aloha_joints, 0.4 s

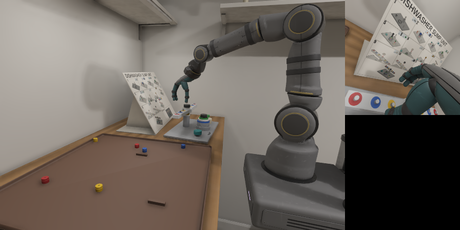R joints 20 -3 -5 111 -10 35 15, 453 -188 159, 1 0 -100, 83 -56 1, 56, tips 12 5 104, 20 74 105, 6 74 105. Torso joints 475. Base. Camera 265 621 283, 26 -94 -23, -96 -27 3
[0.352, -0.045, -0.084, 1.929, -0.169, 0.619, 0.267, 0.70, 0.012, 0.005, 0.104, 0.020, 0.074, 0.105, 0.006, 0.074, 0.105, 0.475, 0.000, 0.000, 0.000]

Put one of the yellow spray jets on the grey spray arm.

[0.219, -0.101, 0.008, 2.015, -0.049, 0.582, 0.090, 0.70, 0.012, 0.005, 0.104, 0.020, 0.075, 0.105, 0.006, 0.074, 0.105, 0.475, 0.000, 0.000, 0.000]
